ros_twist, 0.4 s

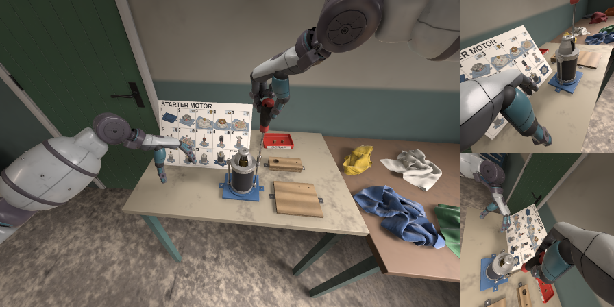R 645 -54 372, 13 -6 -99, 65 76 4, 12, tips 19 37 153, 23 81 154, 9 56 79. L 617 245 126, -18 -25 -95, -81 58 0, 111, tips 21 8 153, 34 -123 155, 9 -124 154. Base. Camera 204 8 611, 73 7 -68, 9 -100 0

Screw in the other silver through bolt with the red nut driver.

right_twist: {linear: {x: 0.002, y: -0.004, z: 0.000}, angular: {x: 0.00, y: -0.01, z: -1.48}}
right_gripper: {position: 0.000}
right_thumb: {thumb_x: 0.000, thumb_y: 0.000, thumb_z: 0.000}
right_index: {index_x: 0.000, index_y: 0.000, index_z: 0.000}
right_middle: {middle_x: 0.000, middle_y: 0.000, middle_z: 0.000}
left_twist: {linear: {x: 0.000, y: 0.000, z: 0.000}, angular: {x: 0.00, y: 0.00, z: 0.00}}
left_gripper: {position: 0.111}
left_thumb: {thumb_x: 0.000, thumb_y: 0.000, thumb_z: 0.000}
left_index: {index_x: 0.000, index_y: 0.000, index_z: 0.000}
left_middle: {middle_x: 0.000, middle_y: 0.000, middle_z: 0.000}
cmd_vel: {linear: {x: 0.000, y: 0.000}, angular: {z: 0.000}}
